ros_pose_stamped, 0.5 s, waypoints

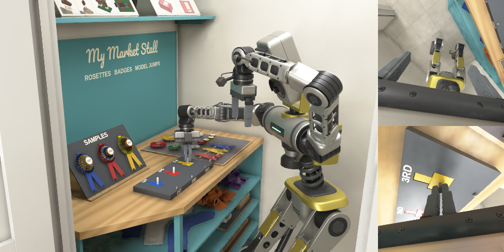R 403 -269 909, 3 27 -96, -100 9 0, 6. L 313 135 1192, 0 0 -100, 0 -100 0, 110. Base. Camera 789 1347 1533, -23 -93 -27, -97 24 0
right_pose: {position: {x: 0.4025, y: -0.2690, z: 0.9086}, orientation: {x: -0.668, y: 0.731, z: 0.093, w: 0.103}}
right_gripper: {position: 0.0064}
left_pose: {position: {x: 0.3134, y: 0.1352, z: 1.1916}, orientation: {x: 1.000, y: 0.000, z: 0.000, w: 0.001}}
left_gripper: {position: 0.1100}
base: {forward: 0.0000, left: 0.0000, turn_left: 0.000}

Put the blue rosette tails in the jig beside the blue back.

right_pose: {position: {x: 0.4024, y: -0.2692, z: 0.9122}, orientation: {x: -0.668, y: 0.731, z: 0.092, w: 0.104}}
right_gripper: {position: 0.0214}
left_pose: {position: {x: 0.3135, y: 0.1352, z: 1.1917}, orientation: {x: 1.000, y: 0.000, z: 0.000, w: 0.001}}
base: {forward: -0.0001, left: 0.0000, turn_left: 0.000}
